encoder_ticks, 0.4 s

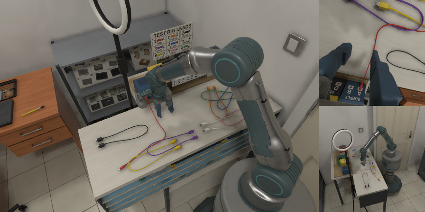R joints -8 28 101 0 50 21, 571 78 93, 0 -1 -100, 21 98 0, 50. Torso joints 135. Base. Camera 21 463 873, 56 -39 -73, -62 -78 -6
1953,2370,3196,2043,2621,2287,50,135,0,0,2048

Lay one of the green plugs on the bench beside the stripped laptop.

1953,2373,3193,2044,2623,2287,50,135,6,17,2026
